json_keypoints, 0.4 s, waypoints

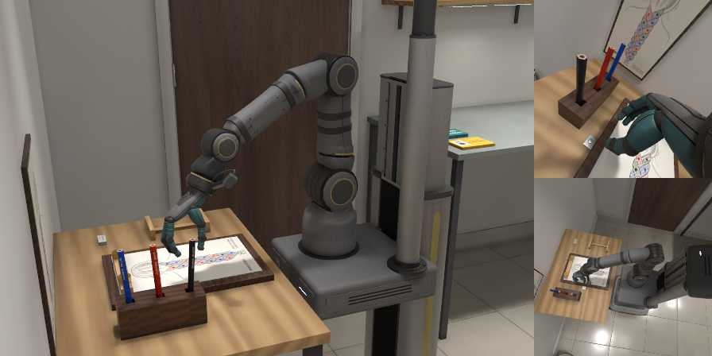R 429 119 105, -9 21 -97, 100 -1 -10, 34, tips 13 16 104, 18 62 105, 3 63 105. Base. Camera 639 1172 613, -32 -89 -32, -94 34 -1
{"arm": {"points": [440.7, 93.1, 222.1, 402.5, 118.9, 108.0, 456.5, 118.5, 102.7], "thumb": [13.0, 15.8, 104.5], "index": [17.8, 62.4, 105.4], "middle": [3.4, 62.8, 105.5]}, "base": [0.0, 0.0, 0.000]}

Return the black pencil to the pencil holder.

{"arm": {"points": [429.6, 73.8, 232.4, 390.7, 99.3, 118.5, 444.8, 98.9, 112.9], "thumb": [13.1, 15.5, 104.5], "index": [17.7, 62.5, 105.4], "middle": [3.5, 62.9, 105.4]}}
